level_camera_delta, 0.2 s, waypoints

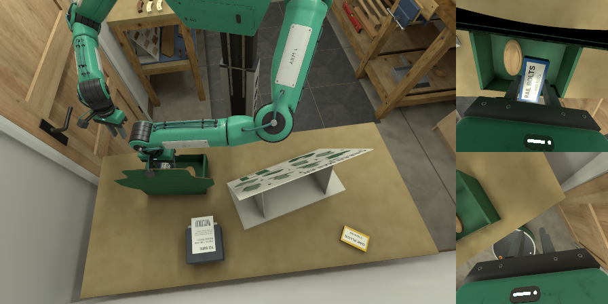R -476 739 477, -5 98 -17, -96 0 29, 32. L -277 760 348, 1 100 1, -100 1 6, 44. Base. Camera 876, -5 89 46, 100 6 0

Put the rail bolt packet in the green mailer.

R499500500 L472504482499495501490 B500500500
